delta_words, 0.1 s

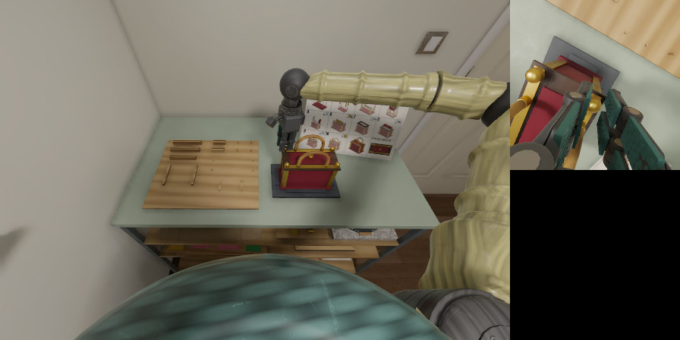R 111 540 563, -1 100 0, -19 0 98, 18. Base. Head -10 51. Camera 721, 0 78 63, 100 0 0

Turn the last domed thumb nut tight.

R right 1 ccw 25 B500500500
